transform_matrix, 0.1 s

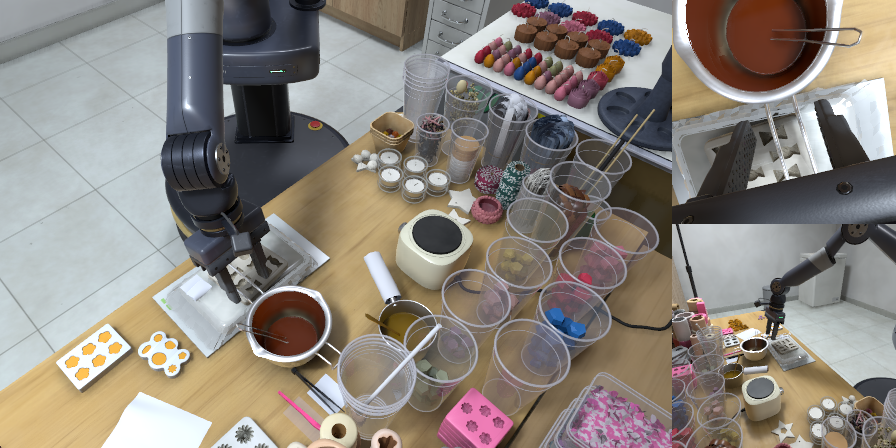R 689 58 91, 17 19 -97, 74 -68 0, 50. Camera 1127 172 730, -66 3 -75, 4 100 1
matrix: 0.654 0.737 0.171 0.689 0.713 -0.676 0.188 0.058 0.254 -0.001 -0.967 0.091; gripper: 0.050

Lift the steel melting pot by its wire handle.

matrix: 0.654 0.737 0.172 0.691 0.712 -0.676 0.189 0.061 0.255 -0.001 -0.967 0.076
